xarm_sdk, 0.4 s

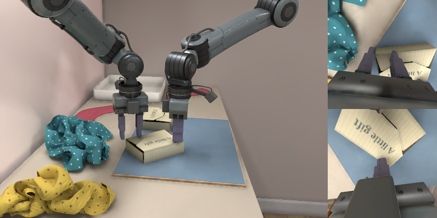R 170 -38 63, 0 0 -100, 65 -76 0, 0. L 288 40 56, 0 0 -100, -46 -89 0, 39. Base. Camera -377 559 422, 67 -66 -32, -69 -72 3
right.set_servo_cartesian([169.8, -38.1, 62.6, -179.9, 0.1, 40.5])
right.set_gripper_position(0)
left.set_servo_cartesian([288.3, 40.4, 56.2, 179.8, 0.1, -27.2])
left.set_gripper_position(354)
base.move(0.0, 0.0, 0.0)

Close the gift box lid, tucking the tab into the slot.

right.set_servo_cartesian([167.4, -37.0, 71.2, -179.9, 0.1, 40.5])
right.set_gripper_position(362)
left.set_servo_cartesian([287.6, 42.3, 60.2, 180.4, 0.2, -27.0])
base.move(0.0, -0.1, 0.0)
